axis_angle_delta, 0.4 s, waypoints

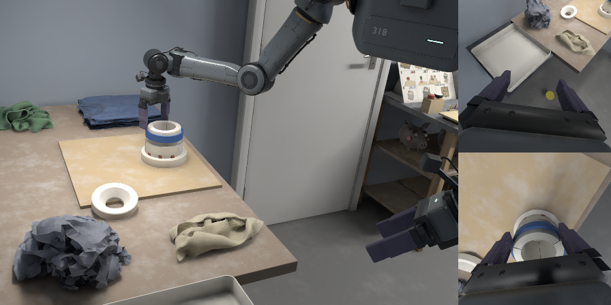R 176 -741 136, 0 -1 -100, -100 0 0, 94. L 592 153 298, 19 -71 -67, -98 -13 -14, 94. Base. Camera 1292 282 735, -77 -49 -42, -57 82 9

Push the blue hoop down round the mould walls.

right position: -0.2 0.9 -2.6; rotation: 0.99 0.03 -0.14 0.2; gripper: 9.4
left position: 0.0 0.1 0.0
